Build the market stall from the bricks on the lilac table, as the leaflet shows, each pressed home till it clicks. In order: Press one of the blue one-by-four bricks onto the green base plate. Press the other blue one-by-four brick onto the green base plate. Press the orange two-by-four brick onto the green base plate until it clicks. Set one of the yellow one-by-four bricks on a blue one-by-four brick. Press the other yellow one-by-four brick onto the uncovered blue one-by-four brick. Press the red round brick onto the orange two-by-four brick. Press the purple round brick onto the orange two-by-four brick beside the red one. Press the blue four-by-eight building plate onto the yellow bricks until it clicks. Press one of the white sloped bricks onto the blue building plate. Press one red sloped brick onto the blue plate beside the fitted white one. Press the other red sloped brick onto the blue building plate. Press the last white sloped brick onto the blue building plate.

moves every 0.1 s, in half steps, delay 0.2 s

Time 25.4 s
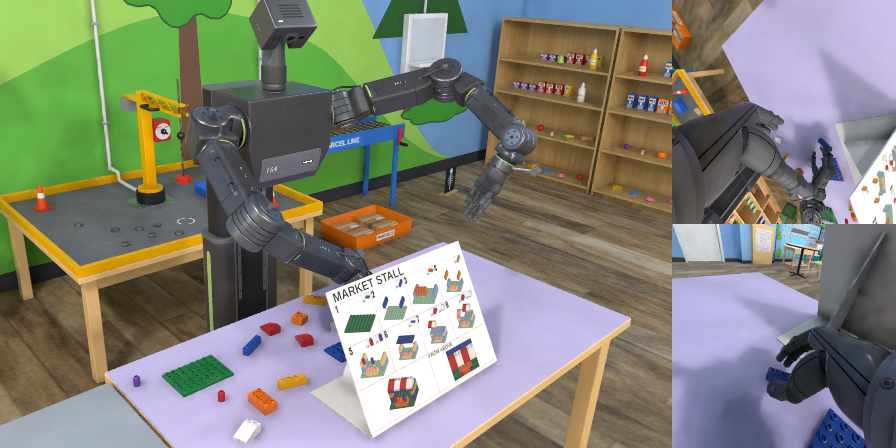C522 R543709611519586546592500461030t513518604i520561605m505561605r491534555l482533550e462630561 L596646633443560444499431427081t513510603i518411604m503410605r489410602l476412586e578576697

hold
hold
R506500488500494500500
R512502479500490500500
R512502479500490500500
hold
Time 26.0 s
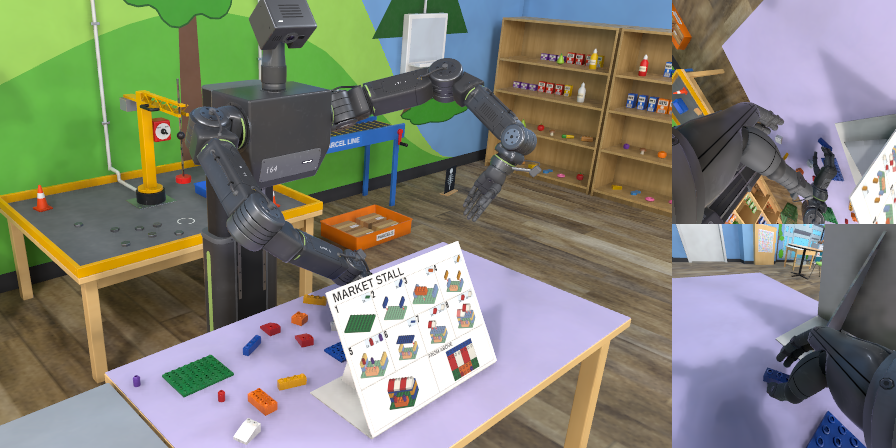C522 R543709610519586547593500462030t513518604i520561605m505561605r491534555l482533550e463630561 L596646633443560444499431427081t513510603i518411604m503410605r489410602l476412586e578576697

hold
hold
hold
R496516501
R496532501
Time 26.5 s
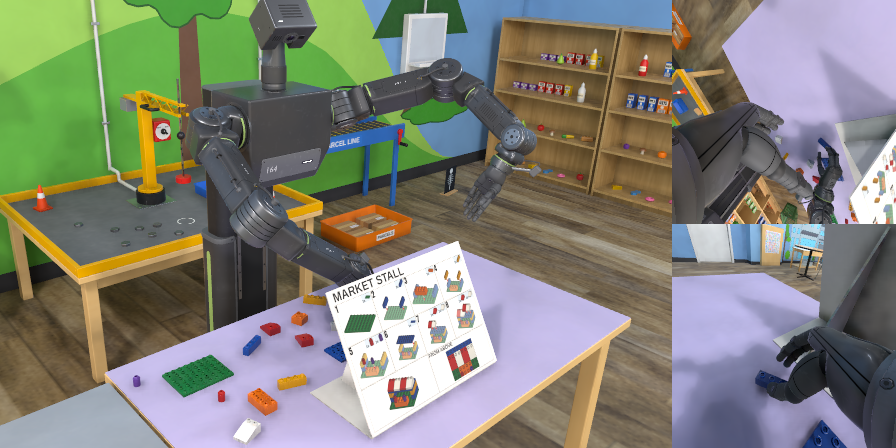C522 R545709607516587547594500467030t513518604i520561605m505561605r491534555l482533550e464628561 L596646633443560444499431427081t513510603i518411604m503410605r489410602l476412586e578576697

R496540501
R496538501499500498500
R497526500
R497514500
hold
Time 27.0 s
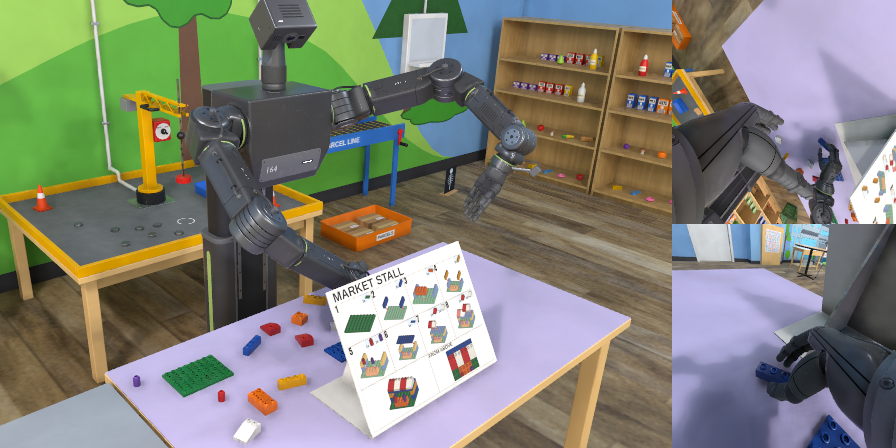C522 R545716607516587547594500467030t513518604i520561605m505561605r491534555l482533550e464633563 L596646633443560444499431427081t513510603i518411604m503410605r489410602l476412586e578576697

hold
hold
Rt500502500i500498500m500497500
Rt500508500i500492500m500491500
Rm500493500
Rt501512498i499495499m500495498l500500499
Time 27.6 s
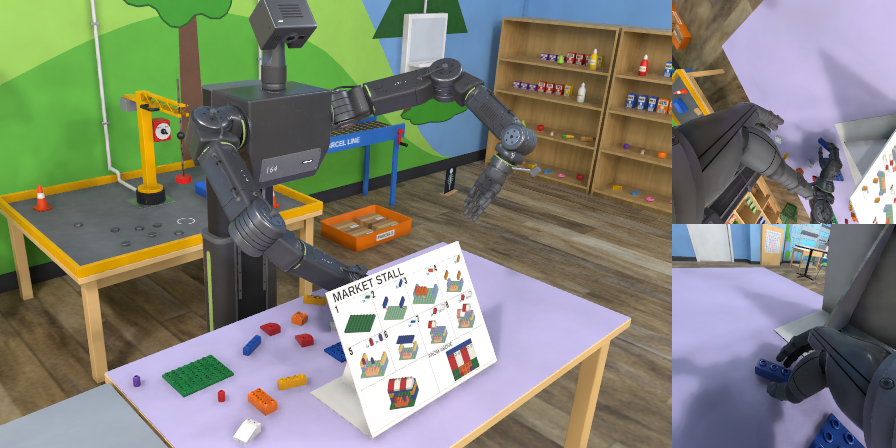C522 R545717607517587547594500467028t513519604i520560605m505560605r491534555l482533550e463635564 L596646633443560444499431427081t513510603i518411604m503410605r489410602l476412586e578576697

Rt500500501i500499500m500498500
Rt500502500i500496500m500496500
Rt501512496i499493498m500493498r500500499
Rt504531485i498484494m499485492r500500498l501500498
Rt506540474i497479490m499480488
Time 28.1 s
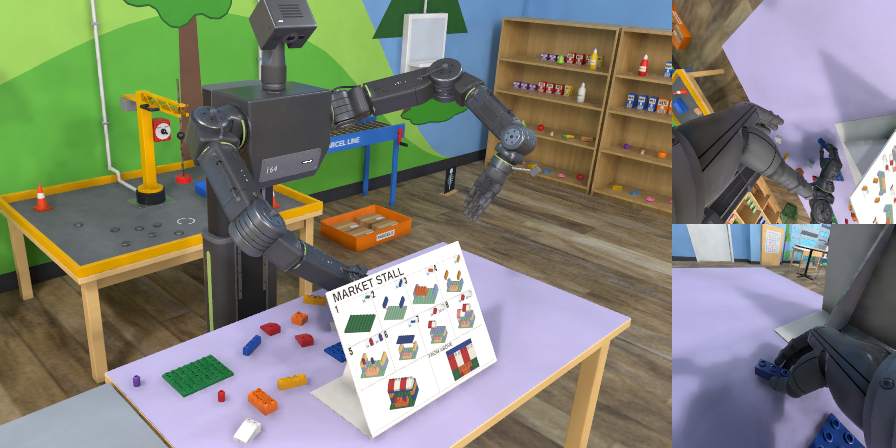C522 R545717607517587547594500467014t513526605i520552605m505552605r491534555l482533550e463635564 L596646633443560444499431427081t513510603i518411604m503410605r489410602l476412586e578576697

Rt505538476r500500498
Ri497478490r500500498l500500498
Ri498477489m500480488r500500498
Rt505536477r500500498l500500498
Rt504534479i497478489m500480488r500500498l501501498
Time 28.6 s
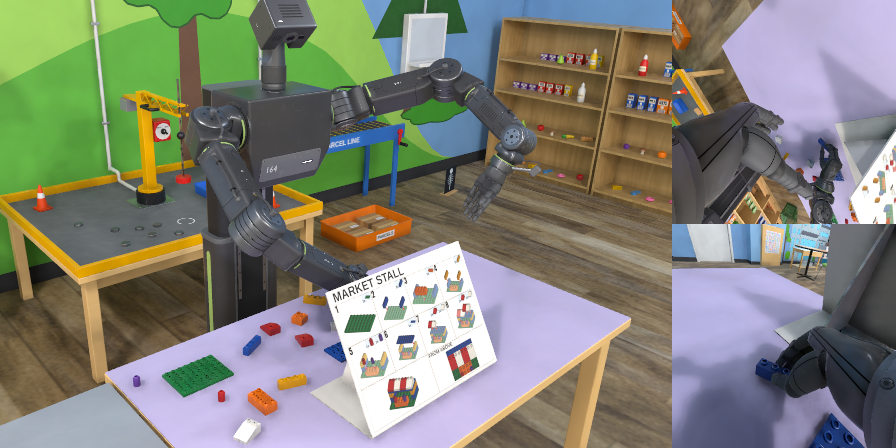C522 R545717607517587547594500467009t513530603i518552605m504551605r492534552l482533547e463634564 L596646633443560444499431427081t513510603i518411604m503410605r489410602l476412586e578576697

Rt503532482i496481492m499481490r500500498
Rl502497503
Rl502497503
Rm498481489l502497503
Rl502498504
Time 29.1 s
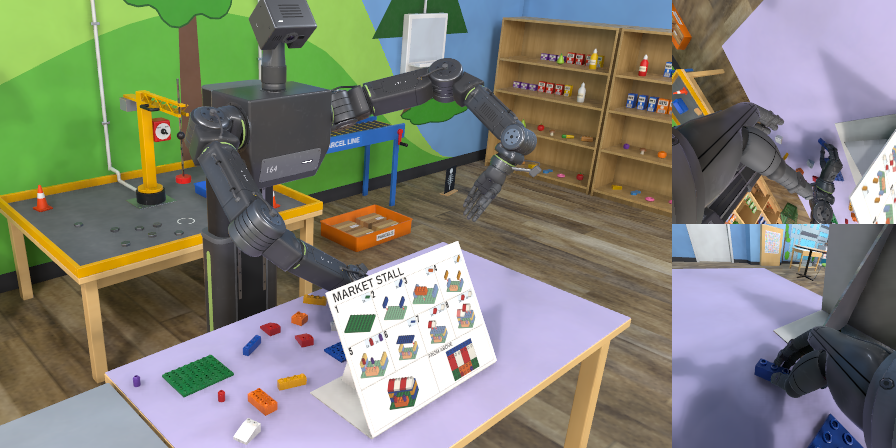C522 R545717607517587547594499466008t514530603i520550605m506551605r492534550l483532546e463634564 L596646633443560444499431427081t513510603i518411604m503410605r489410602l476412586e578576697

hold
Ri497482492
hold
hold
hold
hold
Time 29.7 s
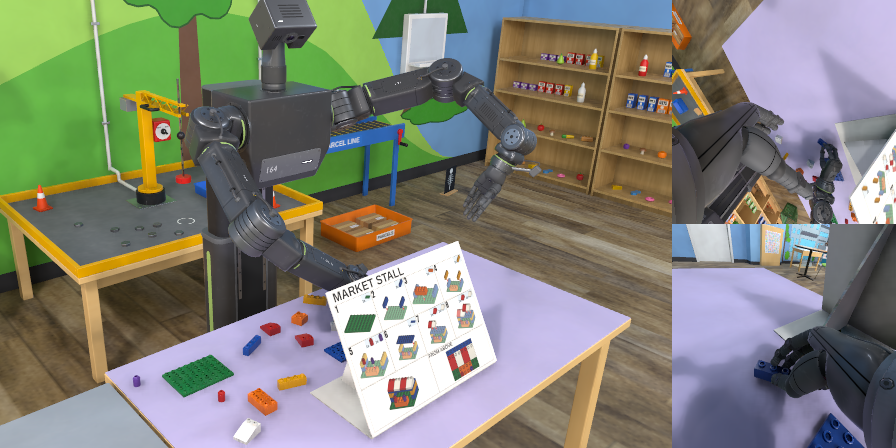C522 R545717607517587547594500467007t512529603i525547604m506552605r492534550l484529551e463635564 L596646633443560444499431427081t513510603i518411604m503410605r489410602l476412586e578576697

R496474501
R490448497500502500500e502456476
R468436486500514500500
R441440476500526500500l499500500
R415458465500538500500
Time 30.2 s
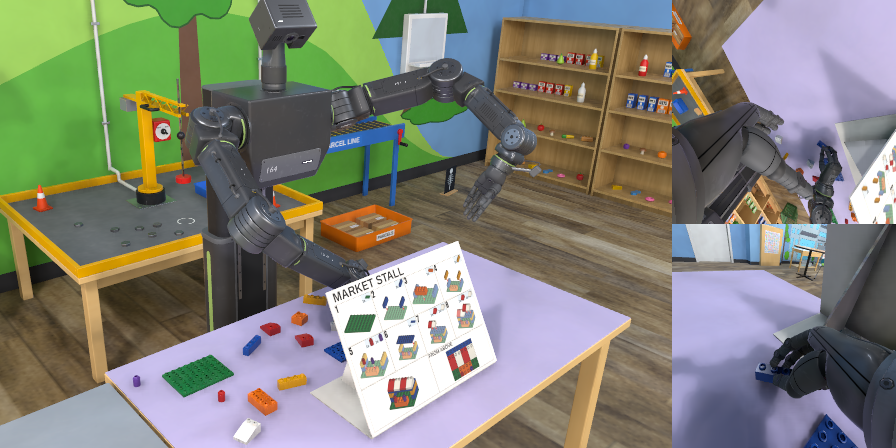C522 R544712607517587547594500466007t510530603i525546604m506552606r492534550l484529551e463632562 L596646633442560444499431427081t513510603i518411604m503410605r489410602l476412586e578576697

R404474459500544497500e393516468
R398486455500546497500l501500500
R397490456500548497500
R397492456499548498500
R395492457499548498500e397516498
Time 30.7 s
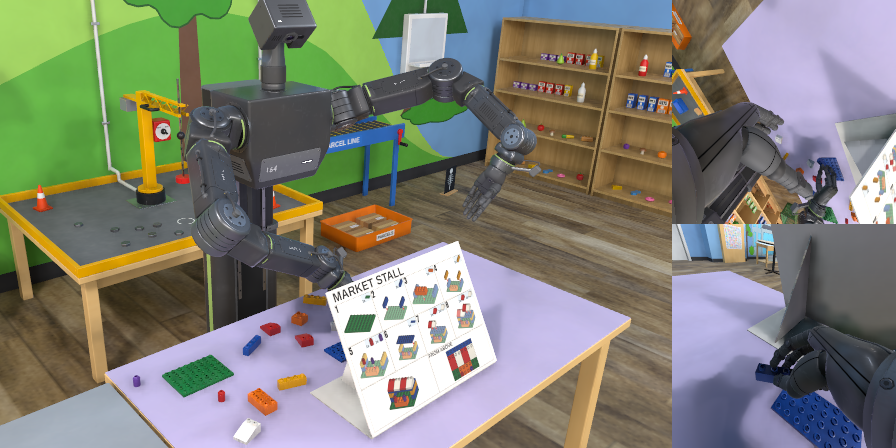C522 R527705599530587540581499442006t510530603i525546603m506552606r492534549l483529551e446631555 L596646633442560444499431427081t513510603i518411604m503410605r489410602l476412586e578576697

R395494457499548498500e404508500
R397494456499548498500e409504504
R397494456499548498500e411502507
R397494456499550498500e414500510
R397496456499550498500e421498513
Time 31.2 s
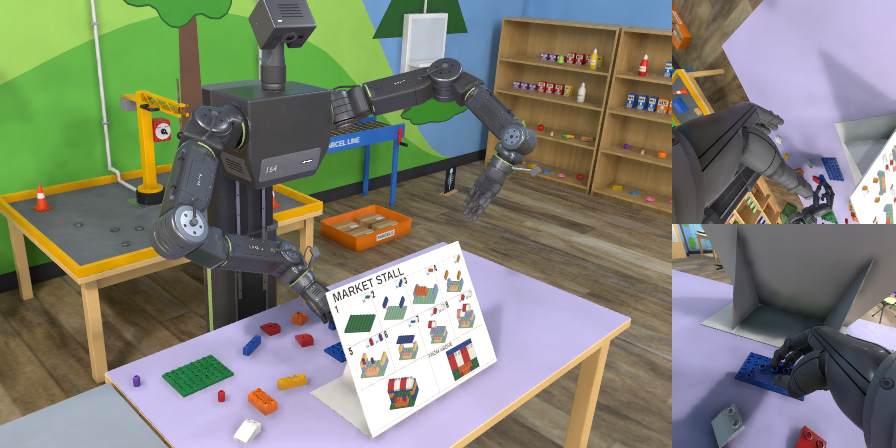C522 R507703590543586527557498418006t510530603i525546603m506552606r492534549l484529551e424634554 L596646633442560444499431427081t513510603i518411604m503410605r489410602l476412586e579576697

R398496458499550498500
R398498458497548500500e419498521
R397500456497548500500e413500530
R397500456497548500500e413500536
R398502458497550500500e418498537
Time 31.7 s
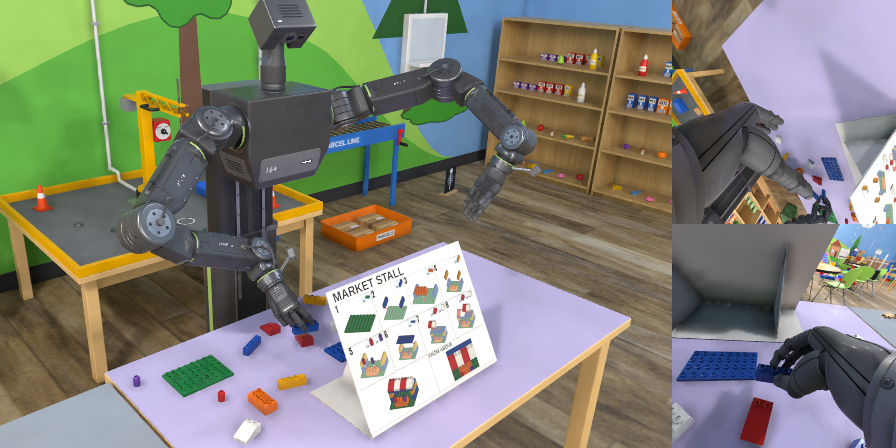C522 R487702580550586510526497403006t509530603i525545603m506552606r492534549l484529551e407633557 L596646632442560444499431427081t513510603i518411604m503410605r489410602l476412586e578576697

R400502457497550500500e425494537
R400502457497550500500e433490536
R401504458497548500500e428492544
R401504458497548500500e423498558
R401506458497548500500e420502570
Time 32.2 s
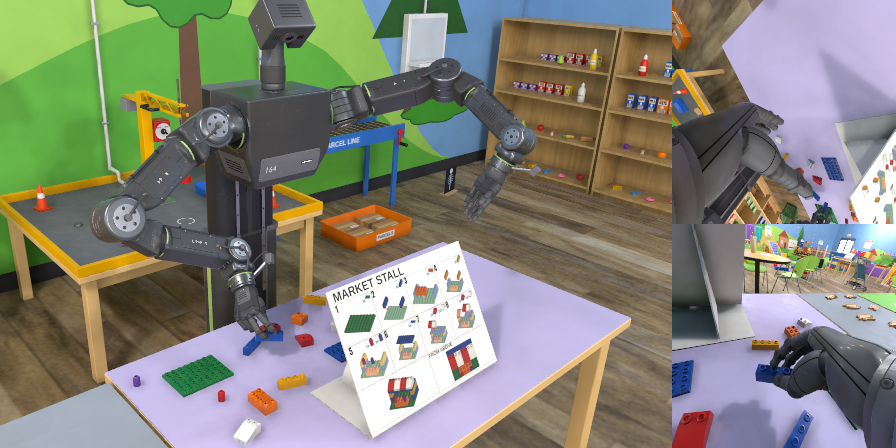C522 R466702571551586492492496400006t509530603i525545603m506553606r492534549l484529551e390632564 L596646632443560444499431427081t513510603i518411604m503410605r489410602l476412586e578576697

R400506457497548500500e423500575
R398506455496548501500e430500578
R398506455496550501500e439500576
R398506455497550502500e447500573
R400508457497550502500e454502570
